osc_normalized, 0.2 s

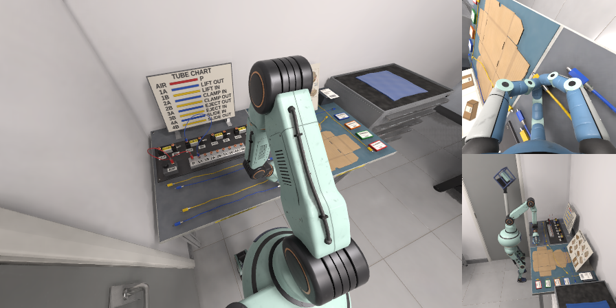R 313 -201 22, 0 -74 -67, -1 67 -74, 0, tips 0 -4 140, 10 2 143, -10 2 143. Base. Head -20 53. Camera 39 185 709, 56 -21 -80, -34 -94 0

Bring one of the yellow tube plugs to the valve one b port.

[0.001, 0.000, 0.090, 0.000, 0.000, 0.000, 0.63, 0.000, 0.000, 0.000, 0.000, 0.000, 0.000, 0.000, 0.000, 0.000, 0.000, 0.000, 0.000, 0.000, 0.000]
